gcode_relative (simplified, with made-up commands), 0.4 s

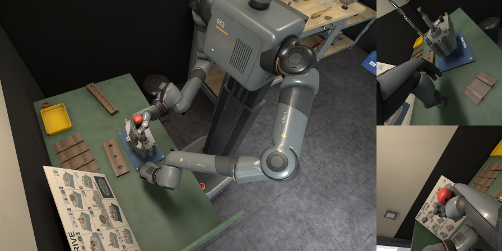R 521 13 1134, 60 80 -1, 77 -58 -26, 0, tips 16 64 114, 23 41 119, 6 44 120, -14 67 120. L 513 70 880, 0 0 -100, -22 97 0, 58, tips 16 -9 124, 27 -84 125, 6 -84 125, -13 -40 67. Base. Camera 698 392 1807, -42 -39 -82, -77 63 10

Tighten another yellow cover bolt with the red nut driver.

T1 G91 G1 X1.8 Y-1.2 Z-0.1 A-0.2 B-0.1 C-2.5 S0.0
T2 G91 G1 X0.0 Y0.0 Z0.0 A0.0 B0.0 C0.0 S58.2
